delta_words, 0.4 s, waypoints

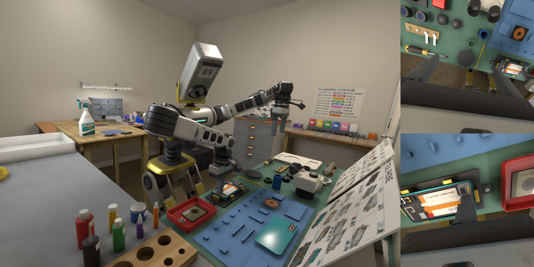R 103 390 695, 0 100 0, -68 0 -73, 0. L 391 172 897, 0 100 0, -65 0 -76, 110. Base. Camera 430, 1 22 98, 100 -6 0

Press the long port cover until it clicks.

R down 10 tipaway 0 open 1 L right 0 B500500500
